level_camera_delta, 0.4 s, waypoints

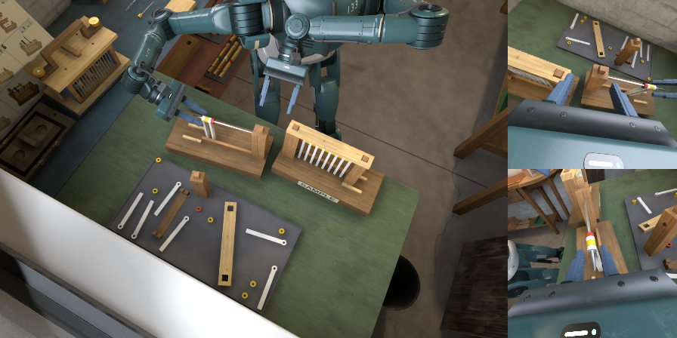R -149 888 537, 83 49 -27, -32 2 -95, 28. L 73 807 528, -25 66 -71, -95 -2 32, 68. Base. Camera 1907, 1 92 38, 100 -1 0

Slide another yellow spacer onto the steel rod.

R493495502 L500500500500500500500 B500500500
